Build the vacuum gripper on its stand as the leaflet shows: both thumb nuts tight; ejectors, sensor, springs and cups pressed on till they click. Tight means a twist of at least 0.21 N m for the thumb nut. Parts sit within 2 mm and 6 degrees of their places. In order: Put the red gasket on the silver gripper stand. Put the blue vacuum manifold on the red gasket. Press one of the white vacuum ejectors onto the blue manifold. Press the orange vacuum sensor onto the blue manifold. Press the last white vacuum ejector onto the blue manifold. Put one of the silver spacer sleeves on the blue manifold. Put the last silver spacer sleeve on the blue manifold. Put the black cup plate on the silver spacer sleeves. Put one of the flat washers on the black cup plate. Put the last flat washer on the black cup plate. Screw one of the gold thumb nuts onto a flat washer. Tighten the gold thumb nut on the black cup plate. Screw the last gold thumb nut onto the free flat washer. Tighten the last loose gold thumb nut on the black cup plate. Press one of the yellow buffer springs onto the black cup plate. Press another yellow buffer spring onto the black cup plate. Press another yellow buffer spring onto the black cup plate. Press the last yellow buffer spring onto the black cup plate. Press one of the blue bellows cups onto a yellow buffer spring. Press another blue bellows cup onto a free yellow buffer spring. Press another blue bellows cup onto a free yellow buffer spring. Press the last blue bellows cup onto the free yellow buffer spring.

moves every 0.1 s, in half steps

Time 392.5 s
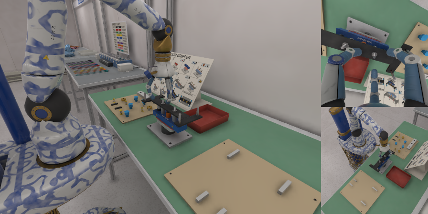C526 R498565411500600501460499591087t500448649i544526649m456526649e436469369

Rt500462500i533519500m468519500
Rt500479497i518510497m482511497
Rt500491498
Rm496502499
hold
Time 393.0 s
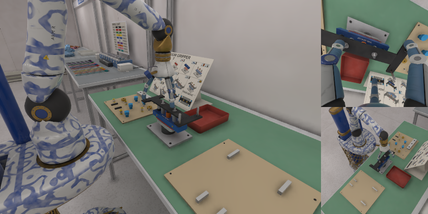C526 R498565411500600501460499591142t500418646i571541647m429541647e436469369

Rt500503500i499500500m501499500
R499490502t500513500i494497500m506496500
R497478503500498500500t500513500i490494500m510494500
R490462522500494500500t500510500i491495500m509495500
R482450545499492502500t500506500i492495499m509495499
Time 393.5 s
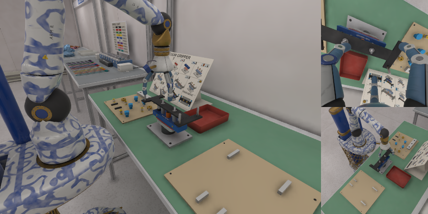C526 R497559414500600501457499590121t500433647i560535647m440535647e435468369

R474456574500490500500t500504500i492495499m509495499
R464470598500488500500t500504500i491495500m510495500
R457488613500488500500t500505500i490494500m511494500
R454506616500486500500t500507500i490494500m511494500
R459536607500486500500t500508500i490494500m510494500
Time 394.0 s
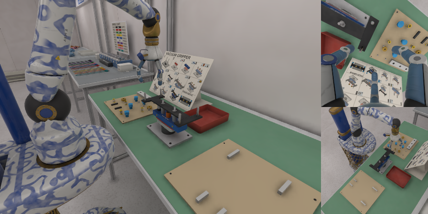C526 R486555442500600500447500585092t500442647i545526647m456526646e439470376

R465564594500488500500t500508500i490494500m510494500
R473592571500488500500t500508500i490494500m510494500
R483608549502488501500t500508500i490494500m510494500
R490606528502490501500t500509500i489494500m510494500
R494594513502492499500t500512500i494497500m504497500
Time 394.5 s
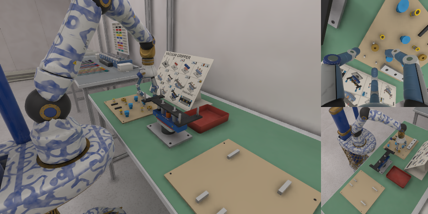C526 R480580457499600499438500579060t500455647i530517647m471517647e450479390

R497568503t500512500i495497500m504497500
R501542498t500512500i497498500m503498500
R502520499500500500500t500502499i495497499m505497499
R502508499t500502500i499499500m501500500
R501502498t500502500i499499500m501500500
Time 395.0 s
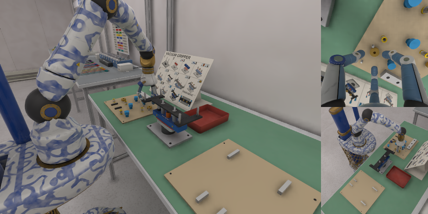C526 R480588457500600500437500578046t500466647i526515647m475515646e453482393

Rt500506499i495497499m504498499
Rt500503500i500501500m499500500
hold
Rm498501501
hold
Ri501500500
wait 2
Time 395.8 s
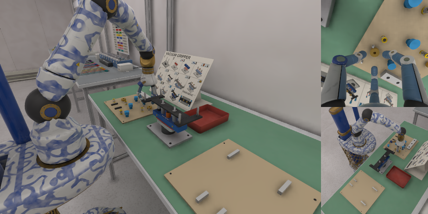C526 R480588457500600500437500578044t500470647i526515647m474515647e453482393

R500502500
R500508500
R498518499
R498528499
R500532500
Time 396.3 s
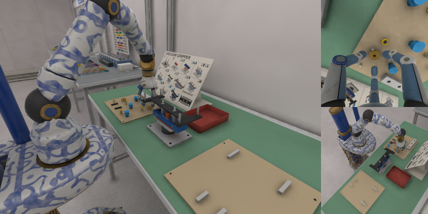C526 R480593457500600500437500578044t500470647i526515647m474515647e454483395

R500530500
R500522500
R500514500t500502500i499499500m502499500
Rt500505500i496498500m505497500
R501504498t500505500
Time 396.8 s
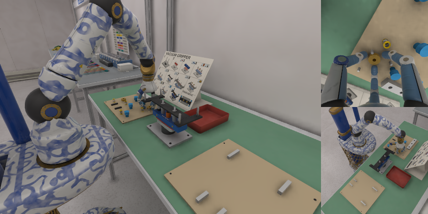C526 R479598457500600500437500578038t500473647i524514647m477513647e456485397

Rt500505500i496498500m505497500
R500500500t500505500i496497500m505497500
Rt500505500i496497500m505497500
Rt500505500i496497500m505497500
Rt500501500i498499500m505497500
Rt500503498i496498498m505498497
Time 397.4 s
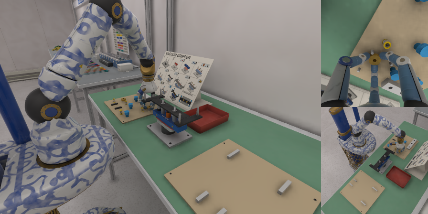C526 R480598457500600500437500578026t500479647i520511647m483510648e456486397

Rt500507497i491495496m509495495
R500492500t500509496i490494495m510494494
R500478500
R501454498500498500500
R501432496500494500500
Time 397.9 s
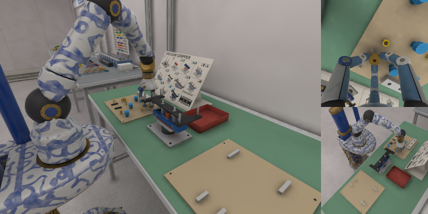C526 R480593457500600500437500578024t500480646i519510646m484509646e454484395

R503410490500486500500i490495495m510494495
R507394481500478500500t500509496i488494494m511493494
R515390467499474502500t500510496i487493494m513492494
R523394452499472502500t500511496m513492493
R533410432499472502500
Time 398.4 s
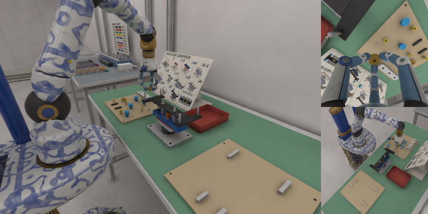C526 R483566450500600501423500564024t500480646i518510646m484509647e446474382

R539426415499472502500
R545450402498472499500
R549470395498472499500
R550486391498474501500
R553496388499474502500
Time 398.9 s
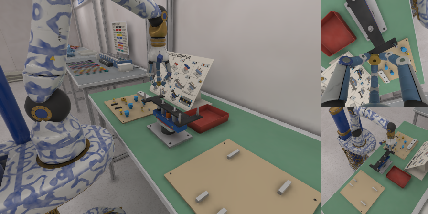C526 R496553424500600501409500542024t500480647i518510646m484509647e438469370

R550500389500472500500
R549500393498474499500
R544506406498478499500
R537512423498482499500
R522518450498490499500
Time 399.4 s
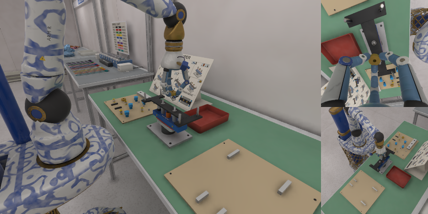C526 R508555397500600501402500521024t500480647i518510646m484509647e438469364

R510520478t500509496i489494495m512492494
R504514493t500508496i490494496m510493494
Ri492495496m509494495
hold
Rt500508497
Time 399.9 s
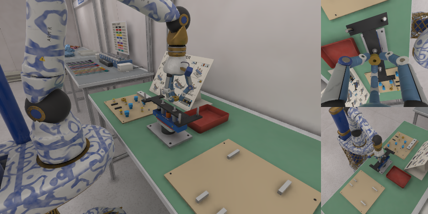C526 R510558394500600500402500519024t500480646i518510646m483509646e439469363

hold
hold
hold
R500502500
R500506500
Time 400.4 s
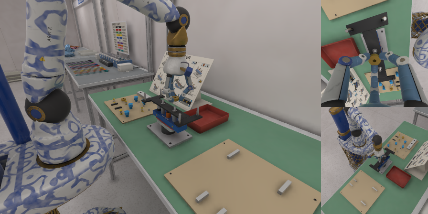C526 R510558394500600500402500520024t500480646i518510646m483509646e439469363

R500510500498500499500
R500510500
R500510500498500501500
R501510498
R501510498
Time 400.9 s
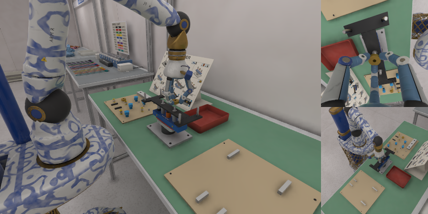C526 R510561394499600498402500519024t500480646i518510646m483509646e441470363

R500510500
R500510500
R500510500
R498510499
R500510500
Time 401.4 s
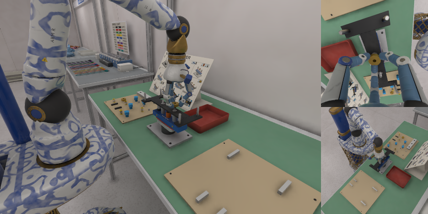C526 R510564394500600498402500519024t500480646i518510646m483509646e442470363

R500510500
R500510500
R500512500
R500512500
R500508500
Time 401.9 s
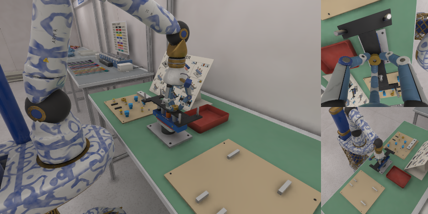C526 R510567394500600498402500519024t500481646i519511646m484510646e443470364

Ri490495496m510492495
Rt500509496i489494495m511491494
Rt500510495i488493494m512490493
Rt500511495i487492494m513490493
R500502500500510500500t500510496i488493495m512491494
R500502500500532500500t500509496
R502502501499558498500
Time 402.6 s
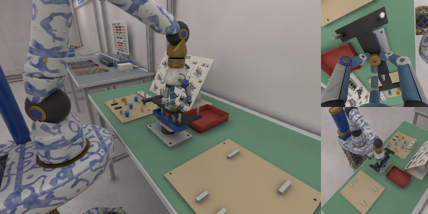C526 R510567394500600499406500535024t500481646i518510646m484510646e443470364

R502502501499586498500i489494495m511491494
R500502500501604498500
R500502500501612498500i489495495
R500500500498612499500t500509497m510491495
R502500501498612499500
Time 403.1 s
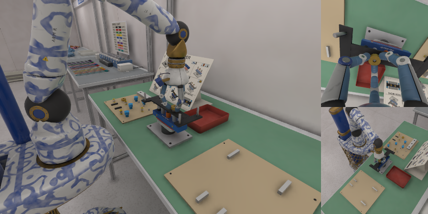C526 R510567394500600498477502597024t500480646i518510646m484509646e442470366

R502502501499612498500
R500502500499610498500
R500500500501610498500
R500500500501610498500
R500500500499610498500
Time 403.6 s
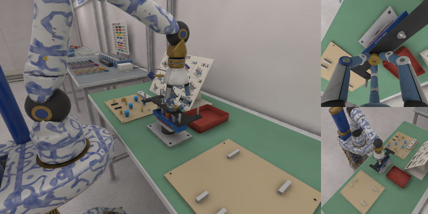C526 R510567394500600498573501569024t500480647i518510646m483509647e441470368

R502500501499610498500
R502500501501610498500
R500500500501610498500i491496496
R500500500499610498500
R501500502499610498500
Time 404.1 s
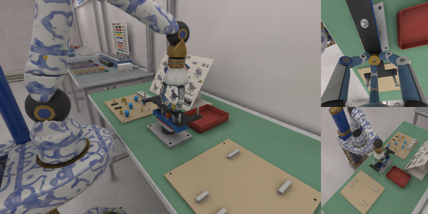C526 R510568394499600498596500472024t500480647i518510646m483509647e441470370

R501500502499610498500
R502500501499610498500
R502500501499610496500
R501500502499610496500
R501500502499610498500
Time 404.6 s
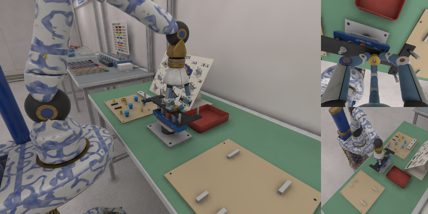C526 R510568394500600498524498403024t500481647i517511646m482509647e440470372

R502500501501610498500
R502500501501604498500t500505497i495496498m507495496
R500500500499590498500t500501500i499499500m501499500e501500498
R502500501499568498500t500499500i501500500m499500500
R500498500500536500500t500498500i501500499m499500500
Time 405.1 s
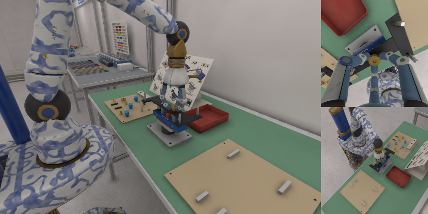C526 R510567394500600499447499415027t500480647i519511646m481511648e440470373

R499500502500510500500t500497500i501501500m498500500
Rt500497500i502502499
Rt500493500i507504500m493503499
R500500500500494500500t500494500i507504500
R501500498502468501500i504502501m496503499
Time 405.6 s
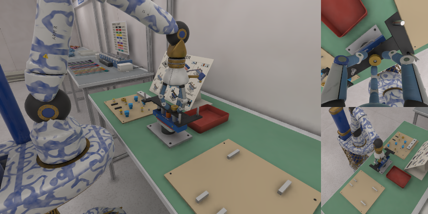C526 R510568394500600499450499413042t500472647i525515646m475513647e440470373

R501500498504438501500i500500501
R500498500502414501500
R500498500502398499500
R498500499502392501500
R500500500500392500500
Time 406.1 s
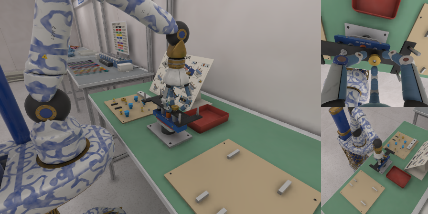C526 R510568394500600500535500406042t500471647i525515647m474514646e440470371

R502500501500392500500
R500500500500390500500
R501500498500390500500
R500498500502390501500
R500498500502392501500
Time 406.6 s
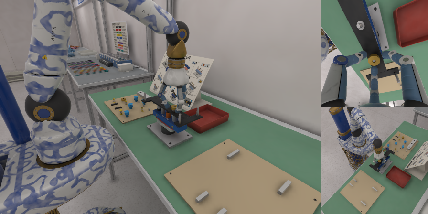C526 R510567394500600500598500482042t500471647i525515647m474514646e440470369

R500500500500392500500
R500500500500390500500
R500500500500390500500
R500500500500392500500
R500500500500392500500
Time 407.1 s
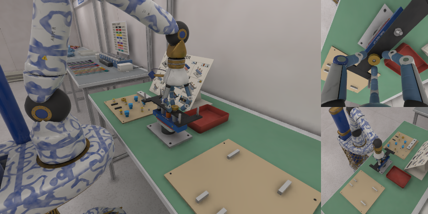C526 R510568394500600500566500575042t500471647i525515647m474514646e441470368

R500500500500390500500
R500500500500390500500
R500500500500392500500
R500500500500392500500t500503500i497498500m502499500
R500500500500390500500t500505500i495497500m504498500
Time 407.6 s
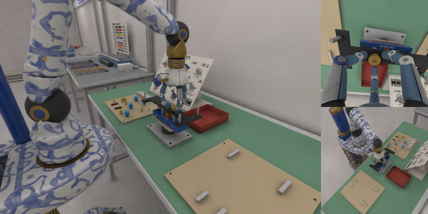C526 R510568394500600500469500595039t500473647i523514647m475514646e441470366

R500498500500390500500t500505500i495497500m504498500
R500498500500390500500t500505500i495497500m504498500
R498500499500394500500t500505500i495497500m504498500
R498500499500412500500t500505500i495497500m504498500
R500500500500440500500t500501500i500499499m504498500
